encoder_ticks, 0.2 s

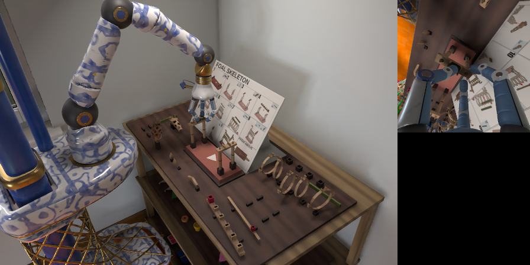R joints 7 28 -9 104 4 54 -10, 477 -106 165, -9 1 -100, 99 -14 -9, 29, tips 0 -22 146, 20 11 146, -20 11 146. Torso joints 509. Base. Camera -167 -955 833, 48 66 -57, 78 -62 -6
2124,2362,1943,3231,2097,2664,1938,29,0,-22,146,20,11,146,-20,11,146,509,0,0,2048

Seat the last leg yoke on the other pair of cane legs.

2124,2368,1944,3236,2099,2651,1937,30,0,-23,146,20,11,146,-20,12,146,508,0,0,2048
